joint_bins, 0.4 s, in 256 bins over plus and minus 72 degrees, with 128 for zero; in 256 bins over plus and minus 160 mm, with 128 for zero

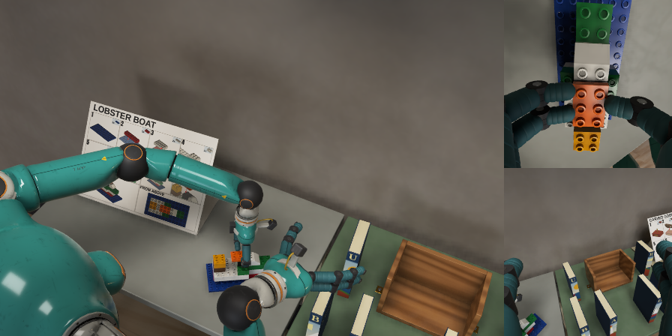R joints 27 74 44 135 -113 83 -52, 426 -381 537, 98 7 -21, 6 -100 -4, 126, tips 0 -75 146, 12 74 147, -12 74 147. L joints 100 15 -92 47 -79 76 -72, 556 -30 89, -2 0 -100, -55 -83 1, 25, tips 0 23 130, 12 -19 131, -12 -19 131. Torso joints 469. Base. Camera -214 -817 1439, 52 52 -68, 75 -66 6

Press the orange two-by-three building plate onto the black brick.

128 128 128 128 128 128 128 255 128 128 128 128 128 128 128 128 128 128 127 128 127 127 127 128 20 128 128 128 128 128 128 128 128 128 128 128 128 128
